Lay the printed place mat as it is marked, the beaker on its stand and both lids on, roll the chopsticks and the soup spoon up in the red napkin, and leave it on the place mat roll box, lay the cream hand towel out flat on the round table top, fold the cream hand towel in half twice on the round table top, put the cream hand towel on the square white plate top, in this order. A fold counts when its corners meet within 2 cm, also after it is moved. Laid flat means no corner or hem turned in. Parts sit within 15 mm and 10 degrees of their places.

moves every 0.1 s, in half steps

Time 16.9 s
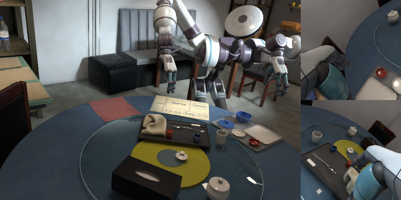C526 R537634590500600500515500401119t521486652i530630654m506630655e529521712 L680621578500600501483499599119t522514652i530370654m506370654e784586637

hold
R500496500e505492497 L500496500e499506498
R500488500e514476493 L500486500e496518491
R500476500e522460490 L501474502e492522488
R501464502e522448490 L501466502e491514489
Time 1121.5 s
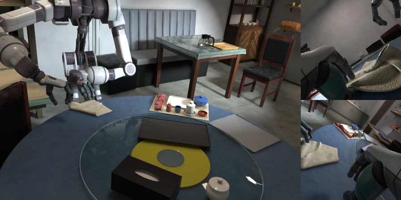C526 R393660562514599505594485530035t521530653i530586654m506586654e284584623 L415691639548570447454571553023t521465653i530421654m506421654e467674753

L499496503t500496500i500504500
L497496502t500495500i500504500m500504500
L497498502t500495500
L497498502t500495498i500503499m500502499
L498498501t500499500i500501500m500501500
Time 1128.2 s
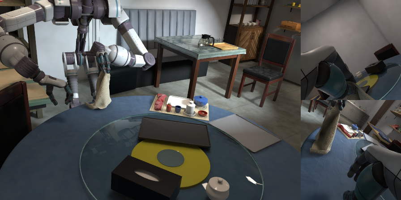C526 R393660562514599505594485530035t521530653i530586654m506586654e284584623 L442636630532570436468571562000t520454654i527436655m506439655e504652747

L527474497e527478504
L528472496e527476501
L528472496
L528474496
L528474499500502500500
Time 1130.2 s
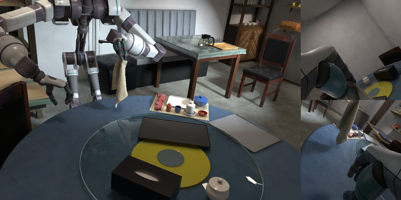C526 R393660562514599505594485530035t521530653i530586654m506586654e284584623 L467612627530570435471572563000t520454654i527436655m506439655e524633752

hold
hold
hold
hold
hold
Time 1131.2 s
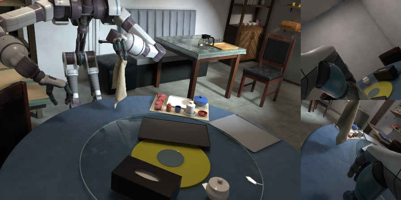C526 R393660562514599505594485530035t521530653i530586654m506586654e284584623 L467612627530570435471572563000t520454654i527436655m506439655e524633752

hold
hold
hold
hold
hold
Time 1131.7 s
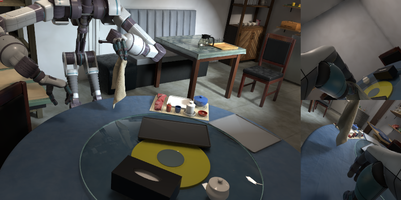C526 R393660562514599505594485530035t521530653i530586654m506586654e284584623 L467612627530570435471572563000t520454654i527436655m506439655e524633752

hold
hold
hold
hold
hold
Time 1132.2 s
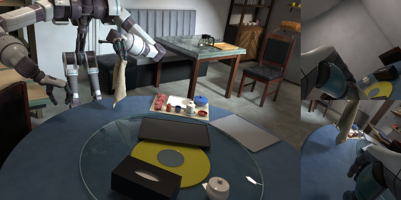C526 R393660562514599505594485530035t521530653i530586654m506586654e284584623 L467612627530570435471572563000t520454654i527436655m506439655e524633752

hold
hold
hold
hold
hold
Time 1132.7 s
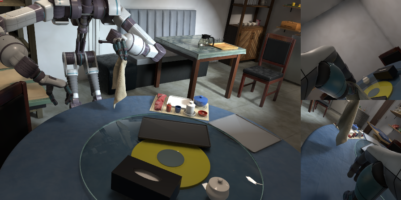C526 R393660562514599505594485530035t521530653i530586654m506586654e284584623 L467612627530570435471572563000t520454654i527436655m506439655e524633752

hold
hold
hold
hold
hold
hold
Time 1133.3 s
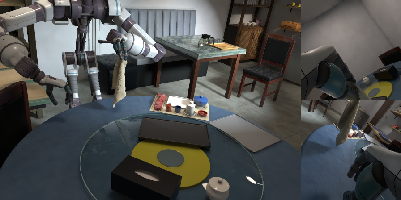C526 R393660562514599505594485530035t521530653i530586654m506586654e284584623 L467612627530570435471572563000t520454654i527436655m506439655e524633752

hold
hold
hold
hold
hold
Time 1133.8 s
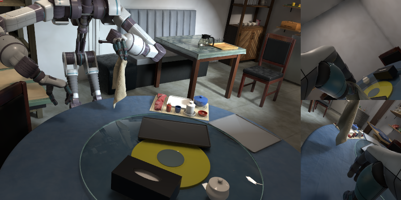C526 R393660562514599505594485530035t521530653i530586654m506586654e284584623 L467612627530570435471572563000t520454654i527436655m506439655e524633752

hold
Rt501499500m500501500
R505498504500504500500t501497500i500502500m500503500 L503498501500502500500
R508494509501510502500 L506496498500504500500
R515486516501516502500 L511492498500506500500
R521482522502522503500e482476505 L514490496500506500500
R526480526504526502500 L517486496500508500500e523474516
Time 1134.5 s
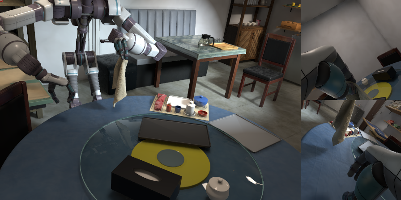C526 R395658565513599504597486520040t522527653i530588654m506589654e282581624 L469611626528570434473572564000t520454654i527436655m506439655e526631754

R529478526504528502500 L518486495500510500500
R529478526502528503500 L517484494500510500500
R529480526502528503500 L517490494501508502500
R529478526502528503500 L517488494498508501500
R529478526504530502500 L518488495500510500500
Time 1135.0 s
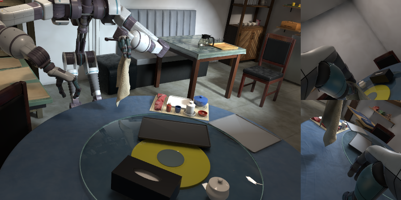C526 R403653572511599504599490495040t522527653i530588654m506589654e278575625 L473608624523570432478572566000t520454654i527436655m506439655e531625759

R529478526504530502500 L518488495500510500500
R527478527502528503500 L517486494500510500500
R527478527502528503500 L517488494500508500500
R529480526502528503500e504468495 L516488495500510500500
R529480526503528505500e513474491 L517488494500510500500
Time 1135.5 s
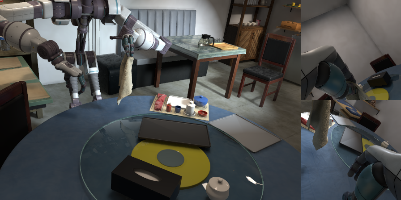C526 R410647579509600504595493470040t522527653i530588654m506589654e278569625 L477605623518570431483571568000t520454654i527436655m506439655e535619763

R529478526503528505500e513478491 L517486494498510501500
R529478526505530504500 L517484494498508501500
R527482527504528502500 L518488495500508500500
R528480525504526499500 L517486494500510500500
R527486523507522496500 L517488494500510500500
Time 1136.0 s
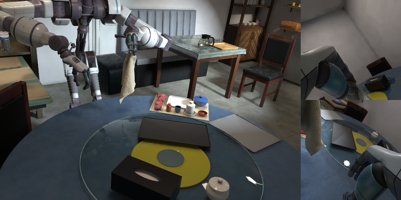C526 R416643585507600506586497449040t522527653i530588654m506589654e282565623 L481602621513570429488572569000t520454654i527436655m506439655e538614767

R526492521510518489500 L517488494500508500500
R523496521511514483500 L517486494500508500500
R522498519511512481500 L516488495500510500500e514468515
R522500519511512481500 L516488495500510500500
R522500519512512482500 L517486494500510500500
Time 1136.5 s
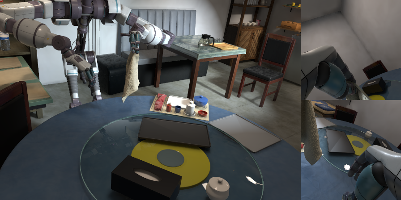C526 R424641591521597513577492436040t522527653i530588654m506589654e281568623 L485598620507570429494572570000t520454654i527436655m506439655e542607771

R523500521512512482500e495512503 L518486495500510500500
R523498521511512481500e493512504 L518486495500508500500
R520498520511512481500 L516490495500508500500
R513500513508508487500 L509494496
hold
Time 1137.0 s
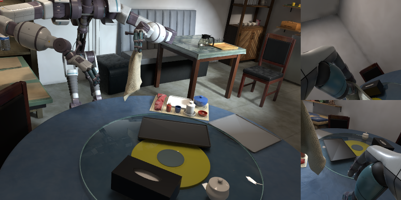C526 R429640596537591520568488428040t522527653i530588654m506589654e280572624 L489595619502570428499572570000t520454654i527436655m506439655e544602773

hold
hold
hold
hold
R501500502 L502498499
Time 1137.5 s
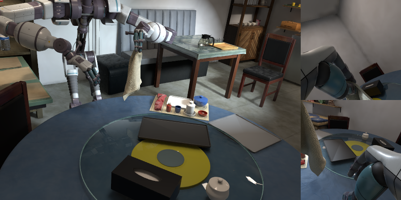C526 R430640596537591520568488428040t522527653i530588654m506589654e280572624 L489595618502570428499572570000t520454654i527436655m506439655e544602773

R510500508505506492500 L506496498500504500500
R517500515509510485500 L511492495500506500500
R522502519511512481500 L512492497500506500500
R523500521511512481500 L508492497
R523500521512512482500 L504496499500502500500
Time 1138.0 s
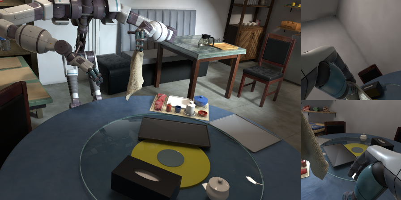C526 R434640599547585522562486423040t522527653i530588654m506589654e280578625 L491594618499570428501572570000t520454654i527436655m506439655e545599774

R523500521511512481500
R523500521511512481500
R524502522511512481500
R523500521511512481500
R523502521511514481500e502550511
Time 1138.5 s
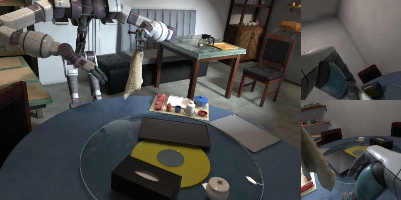C526 R441639605564573525550485415040t522527653i530588654m506589654e280589627 L491594618499570428501572570000t520454654i527436655m506439655e545599774

R523500521511514481500
R525500524513512480500
R524500522513512480500
R524502522511512481500
R526502521511512481500
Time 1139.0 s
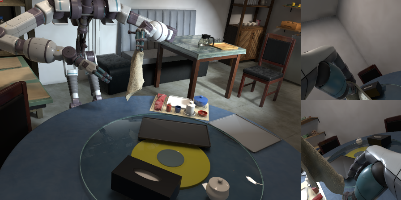C526 R447639610576560524539487409040t522527653i530588654m506589654e281603631 L491594618499570428501572570000t520454654i527436655m506439655e545599774

R526502521511512481500
R524502522511514481500
R524502522511514481500
R524502522511512481500
R526500521511512481500e522570534
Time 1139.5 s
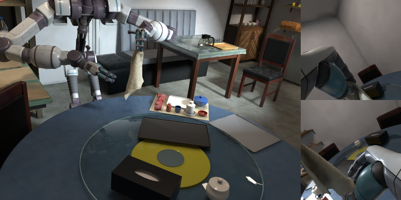C526 R454638616588543520526492404040t522527653i530588654m506589654e285621638 L491594618499570428501572570000t520454654i527436655m506439655e545599774

R527500523511512481500e526572536
R527500523511512481500e527576542
R524504522511512481500e528576546
R523502521511512483500
R516502518508510487500
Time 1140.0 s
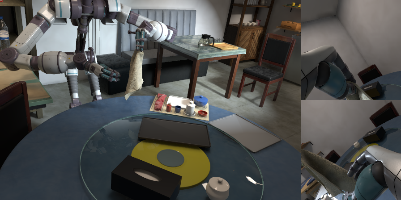C526 R461638621595526515516498401040t522527653i530588654m506589654e292639647 L491594618499570428501572570000t520454654i527436655m506439655e545599774

R512500511506506491500
R505500504503504493500
hold
hold
hold
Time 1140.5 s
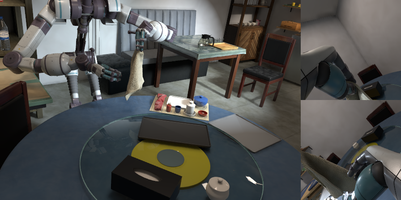C526 R462638622597522512512500401040t522527653i530588654m506589654e294644652 L491594618499570428501572570000t520454654i527436655m506439655e545599774

hold
hold
hold
hold
hold
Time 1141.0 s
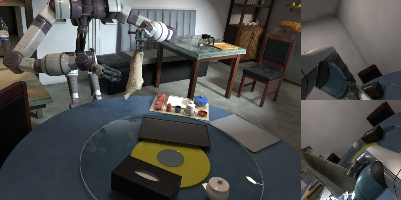C526 R462638622597522512512500401040t522527653i530588654m506589654e294644652 L491594618499570428501572570000t520454654i527436655m506439655e545599774

hold
hold
hold
hold
hold
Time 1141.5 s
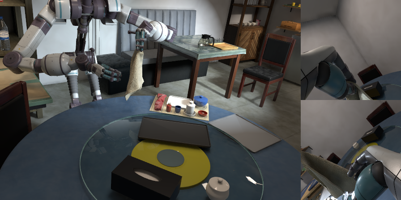C526 R462638622597522512512500401040t522527653i530588654m506589654e294644652 L491594618499570428501572570000t520454654i527436655m506439655e545599774

hold
hold
hold
hold
hold
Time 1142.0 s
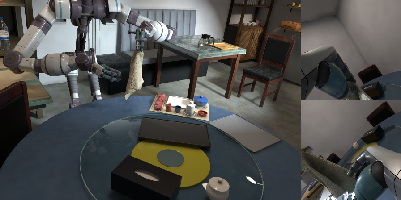C526 R462638622597522512512500401040t522527653i530588654m506589654e294644652 L491594618499570428501572570000t520454654i527436655m506439655e545599774

hold
hold
hold
hold
R504500502t500503500i500498500m500497500
R507500503i499500500m500499500
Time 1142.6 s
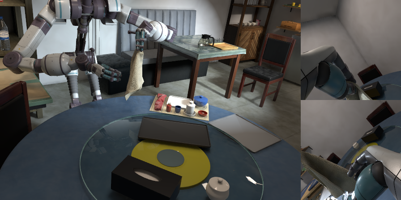C526 R462638622597522512512500401040t522528653i530588654m506588654e294644652 L491594618499570428501572570000t520454654i527436655m506439655e545599774

R513502501t500509499i500496500m500498500
R517504501t500501500i500499500m500498500
R521504503t500503500i500498500
R521504503t500508498i500494499m500496499
R521504503t500498500i500500501m500500501
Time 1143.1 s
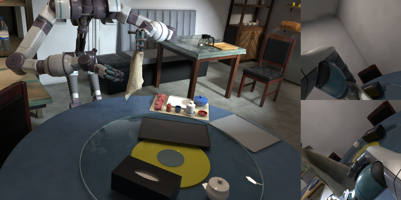C526 R467638623597521512513500401029t522535652i530584654m506585654e299647652 L491594618499570428501572570000t520454654i527436655m506439655e545599774

R519504504m500501501
R519504504i500503501e519502492
R521504503t500497501e521502491
R522504500e521504496
R521506503e522508500
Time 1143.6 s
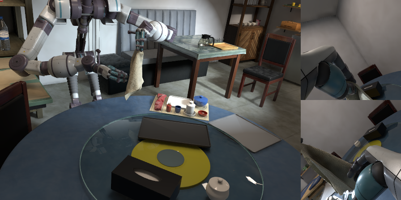C526 R472640624597521512512500401034t521530653i530585655m506586655e304648651 L491594618499570428501572570000t520454654i527436655m506439655e545599774

R521504503e522508500
R521504503e522510500
R521502503
R521504503
R521504503
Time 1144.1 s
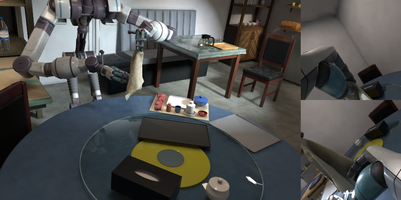C526 R477641624597522512512500401035t521530653i530585655m506586655e310650651 L491594618499570428501572570000t520454654i527436655m506439655e545599774

R521504503
R518502502
R518502502
R514502500
R510502501
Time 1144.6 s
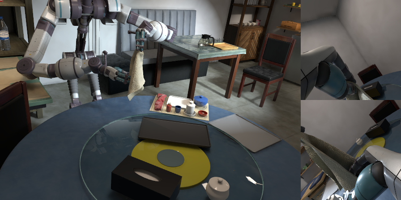C526 R482642625597522512512500401035t521530653i530585655m506586655e315652652 L491594618499570428501572570000t520454654i527436655m506439655e545599774

hold
R501500502
hold
hold
hold
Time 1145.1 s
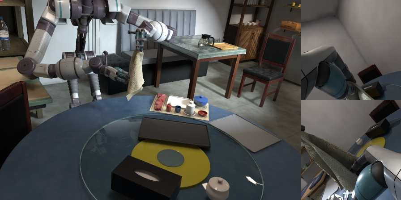C526 R483642625597522512512500401035t521530653i530585655m506586655e315653652 L491594618499570428501572570000t520454654i527436655m506439655e545599774

hold
hold
hold
hold
hold
Rt500501500i500498500m500499500
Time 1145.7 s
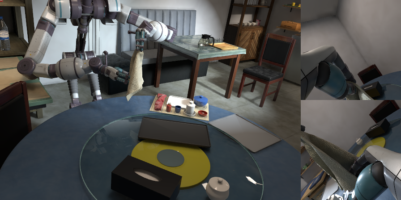C526 R483642625597522512512500401035t521530653i530585655m506586655e315653652 L491594618499570428501572570000t520454654i527436655m506439655e545599774

Rt500505499i500496499m500498499
R501498497t500501500i500498500
Rt500504500i500497500m500496500
Rt500504499i500497499m500499500
Rt500499500i500498500
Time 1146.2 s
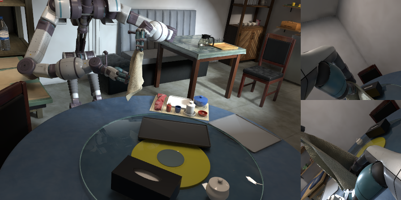C526 R483641625597522512512500401026t522535653i530581655m506582654e315653651 L491594618499570428501572570000t520454654i527436655m506439655e545599774

Rt500499500m499500500
Rt500506499i500496499m500497499
Rt500499500i500500499m500500501
Rt500499500i500499500m501500500
R499500498t500503500i500497500m500499500
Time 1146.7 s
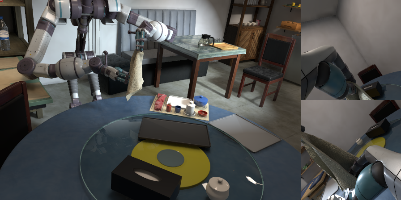C526 R483641625597522512512500401023t521536652i530579654m506582654e315653651 L491594618499570428501572570000t520454654i527436655m506439655e545599774

R501500497t500501501i500500501m500497500
Ri500501500m500499500
Rt500507498i500495499m500497499
Rt500502500i500499500m500498500
Ri500501500m500501500
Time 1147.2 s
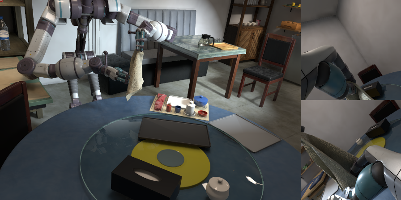C526 R483641624597522512512500401015t522541652i530575654m506578654e315652651 L491594618499570428501572570000t520454654i527436655m506439655e545599774

R499498498t500504500i500499500m500499500
Rt500500501i500499500m500498500
Rt500503499m500499500
Rt501509497i500495498m500497499
Rt500501500i500499500m500499500
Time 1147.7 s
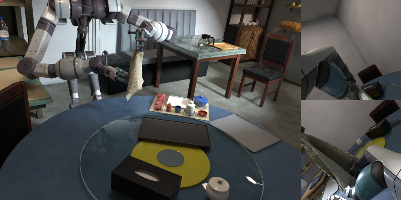C526 R483641624597522512512500401011t522544652i530574654m506577654e315652651 L491594618499570428501572570000t520454654i527436655m506439655e545599774

Rt500496501i500503501m500501501
R502500499t500501500i500499500m500499500
Rt500499501i500500501m500499501
Rt500501500i500499500m500499500
Rt500507498i500495499m500497499
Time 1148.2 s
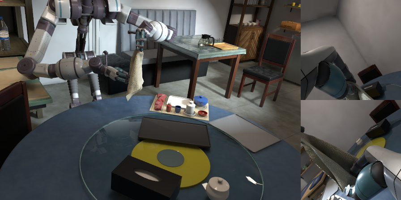C526 R483641624597522512512500401011t522543653i530574654m506576655e315652651 L491594618499570428501572570000t520454654i527436655m506439655e545599774

Rt499500500i500498500m500498500
R499500498i500501500m499500500
Rt500504499i500498499m500498499
Rt502514496i500491497m500495498
Rt502518494i500488496m501494498
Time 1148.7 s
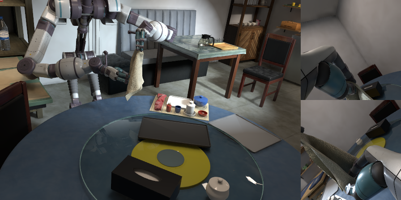C526 R483641624597522512512500401001t522549651i530570653m506572653e315652651 L491594618499570428501572570000t520454654i527436655m506439655e545599774

hold
Rm500497499
R502498499t502514495
Ri499489496m500497499
Rt502514495
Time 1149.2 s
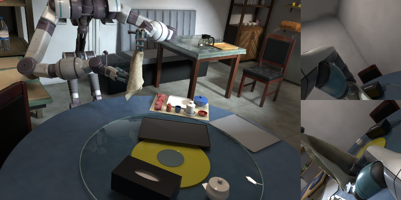C526 R483641624597522512512500401000t522551651i531570653m506569653e316652651 L491594618499570428501572570000t520454654i527436655m506439655e545599774

hold
R499500498t502515495m500497499
hold
Ri499488496
Rt502515494m500496499
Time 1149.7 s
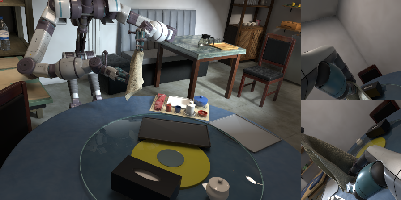C526 R483641623597522512512500401000t522551652i530571654m506569653e315652651 L491594618499570428501572570000t520454654i527436655m506439655e545599774

Ri499487496
hold
Rt502516494m501496498
Ri499487495
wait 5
R497500499498500504500
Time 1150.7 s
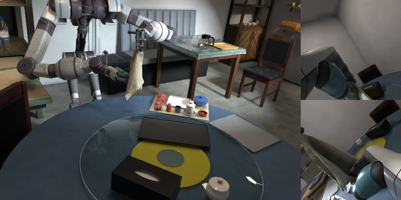C526 R483641623597522512512500401000t521550652i530570654m506568653e315652651 L491594618499570428501572570000t520454654i527436655m506439655e545599774

R495498496494498506500 L500502500500498500500
R491494489491498508500e488468470 L502504499500494500500
R486492485489498512500e483460463 L502506499500492500500
R482490483485496514500 L503504501500492500500
R482492483484496515500 L501506502500492500500
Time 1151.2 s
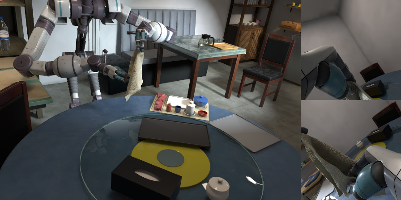C526 R480640621595530512514493401000t521550652i530570654m506568653e313645644 L492595618502570429498572570000t520454654i527436655m506439655e544601774

R482492483483496518500 L499506503500490500500
R481490482483496518500 L498506501500490500500
R482490480485496517500 L502506499500490500500
R482492483484496515500 L503508501500490500500
R483492485484496515500e486454468 L501508502500490500500
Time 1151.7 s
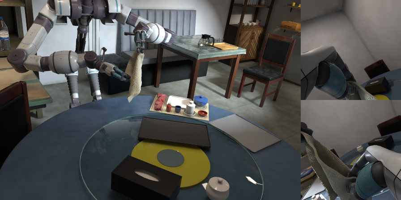C526 R475638616589545509519482404000t521550652i529570654m506568653e308634637 L492596618508570429492571570000t520454654i527436655m506439655e542605772

R482490483482496516500e486450468 L501506502499492498500
R484490482483496518500 L500506500500492500500
R484490482485496517500 L502504499500490500500
R482494483485496517500 L503508501500490500500
R482492483484496515500 L503508501500490500500
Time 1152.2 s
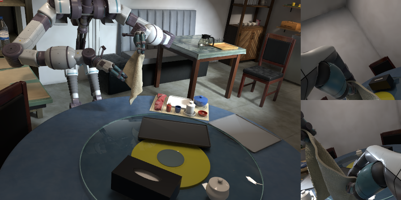C526 R471637612581558504525471408000t522550652i529570654m506568653e305623630 L493598618514570430487572569000t520454654i527436655m506439655e541609770

R483492485484496515500 L501506502500490500500
R483490485484496515500 L500504500500490500500
R483490485485498517500 L503506501500490500500
R484490482484498515500e494462483 L503510501500490500500
R486486483483500514500e497466485 L500514500500492500500
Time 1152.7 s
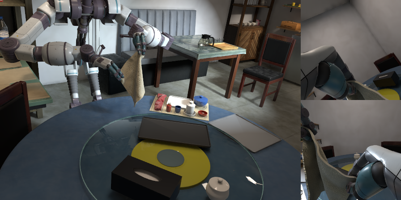C526 R466635608573568497532463413000t522550652i529570654m506568653e303615626 L494599618519570431481572567000t520454654i527436655m506439655e539612767

R486486485482502512500 L500516500500492500500
R487484487482504512500 L503518501499492498500
R486484485482504512500 L503520501501490497500
R487480484480504510500 L500520500502492499500e493512493
R487482484480506510500 L500520500500492500500e493510493
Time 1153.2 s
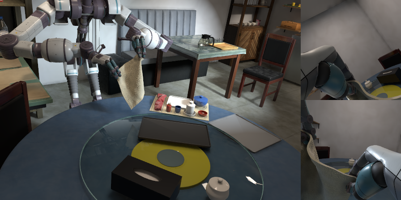C526 R462631603565574483534451420000t522550652i529570654m506568653e302610624 L494604618525570433477572566000t520454654i527436655m506439655e537617765

R487482484482506509500 L503520501500492500500
R488484486482506509500 L501522502500490500500
R487484484480504510500 L503518501500490500500
R488484486480504510500 L500520500500492500500
R487482484480504510500e502482492 L502520499500492500500
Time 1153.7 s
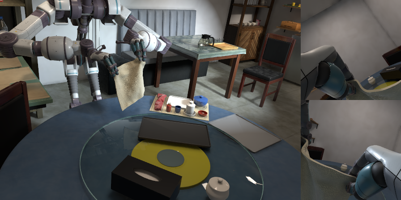C526 R458627598557575468535442427000t522550652i529570654m506568653e303607623 L495609619529570434472572564000t519454654i527436655m506439655e534621764

R488482486482506509500 L500522500500492500500
R488482486482506509500 L503520501500490500500
R488484486482504509500 L503518501500490500500
R487484484480504510500 L500518500500492500500
R487484484480506510500 L500520500500492500500
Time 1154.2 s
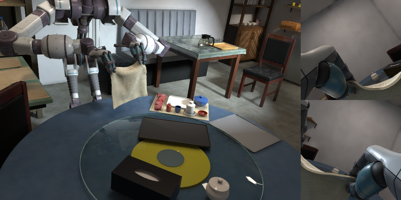C526 R455623594550574455537434435000t522550652i529570654m506568653e303604622 L496614619534570437467572562000t519454654i527436655m506439655e531625762

R488486486482506509500 L500520500500492500500e493510493
R490486488485504510500 L503518501500492500500
R491490489488502508500 L503512501500494500500
R493492493492502505500 L500510500
L500504500502498499500
